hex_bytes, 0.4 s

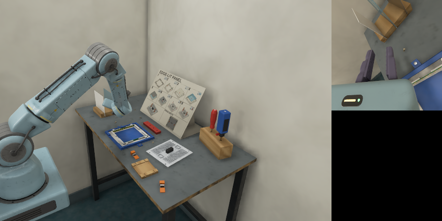R -258 559 1195, -34 40 85, 88 44 15, 26. Base. Camera 1481, 2 43 90, 100 -4 0

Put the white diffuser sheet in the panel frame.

7D47BC99A9A98BD508A38800800800
